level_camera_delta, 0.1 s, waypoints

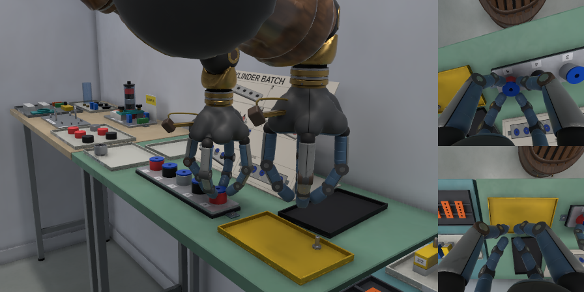R 143 257 660, 0 100 0, 16 0 99, 23, tips 0 -21 179, 21 0 178, 0 21 178, -21 0 179. L 1 320 854, 0 100 0, -92 0 39, 37, tips 0 28 178, 28 0 178, 0 -28 178, -28 0 178. Base. Camera 371, 0 26 97, 100 -1 0

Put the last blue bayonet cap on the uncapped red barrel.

R500500500500500501499i500500500m500499500r500500500 L500501501500500499504t500501500i502500500m500498500r498500500 B500500500
